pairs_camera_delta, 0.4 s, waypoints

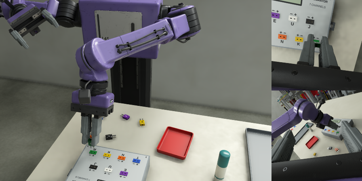R -277 -166 747, 61 52 -60, -75 63 -22, 94. L -115 124 667, -9 98 20, -97 -13 22, 15. Camera 1410, -1 -84 -55

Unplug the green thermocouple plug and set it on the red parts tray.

R: position x=+0 y=+0 z=+0 | L: position x=+148 y=-31 z=+20 rotation rx=-4.5 ry=-4.5 rz=-2.1 grip=-15
